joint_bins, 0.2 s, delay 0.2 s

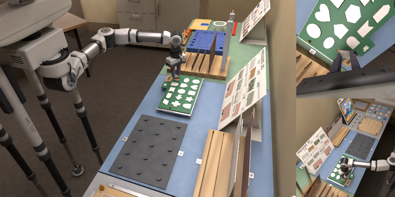R joints -93 94 96 77 84 85 50, 591 490 69, 0 -2 -100, -55 -83 1, 25. Torso joints 646. Base. Camera 896 -564 786, -33 70 -63, 93 37 -8

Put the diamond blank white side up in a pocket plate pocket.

128 127 129 127 129 127 129 0 128 128 128 128
